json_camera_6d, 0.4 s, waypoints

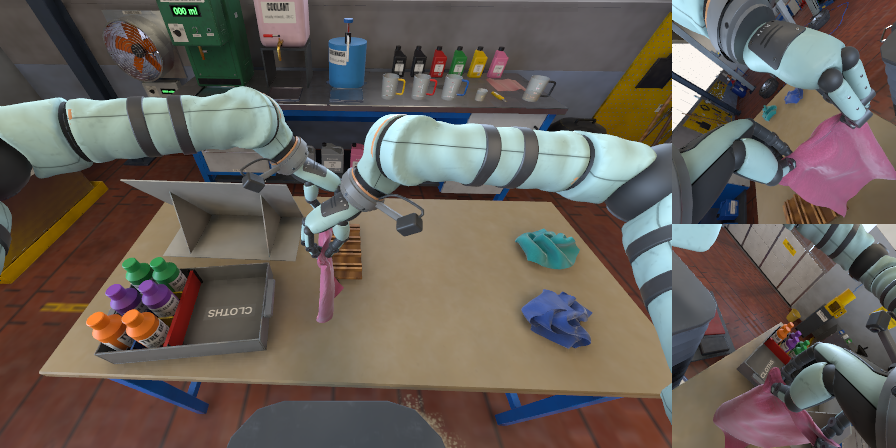R -15 47 419, 0 69 72, -100 5 -4, 0, tips 15 37 101, 17 51 105, 4 48 104. L -21 -20 484, 0 69 73, -100 4 -4, 0, tips 14 -39 101, 17 -50 106, 3 -49 105. Base. Head 0 45. Camera 1505, 0 -69 -72
{"right": {"position": [-0.015, 0.047, 0.419], "rotation": [0.063, 0.718, -0.694, -0.998, 0.047, -0.042], "gripper": 0.000, "thumb": [0.015, 0.037, 0.101], "index": [0.017, 0.051, 0.105], "middle": [0.004, 0.048, 0.104]}, "left": {"position": [-0.021, -0.020, 0.484], "rotation": [0.057, 0.725, -0.687, -0.998, 0.040, -0.040], "gripper": 0.000, "thumb": [0.014, -0.039, 0.101], "index": [0.017, -0.050, 0.106], "middle": [0.003, -0.049, 0.105]}, "base": [0.000, 0.000, 0.000], "head": [0.002, 0.785]}

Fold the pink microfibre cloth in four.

{"right": {"position": [-0.014, 0.047, 0.419], "rotation": [0.062, 0.718, -0.693, -0.998, 0.046, -0.042], "gripper": 0.000, "thumb": [0.018, 0.063, 0.085], "index": [0.017, 0.026, 0.093], "middle": [0.004, 0.037, 0.099]}, "left": {"position": [-0.019, -0.020, 0.484], "rotation": [0.057, 0.725, -0.686, -0.998, 0.039, -0.042], "gripper": 0.000, "thumb": [0.018, -0.064, 0.085], "index": [0.016, -0.024, 0.092], "middle": [0.004, -0.037, 0.099]}, "base": [0.000, 0.068, -0.001], "head": [0.001, 0.785]}
